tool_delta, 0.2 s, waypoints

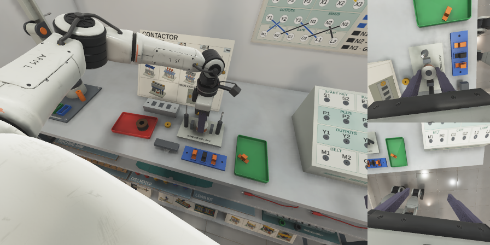R 370 278 35, 0 100 0, 87 0 -49, 128. L 74 484 407, 0 100 0, -28 0 -96, 47. Base. Head 29 49. Camera 532, 0 76 65, 100 0 0

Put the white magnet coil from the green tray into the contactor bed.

R500500500 L500500506500500500513 B500500500 E500500
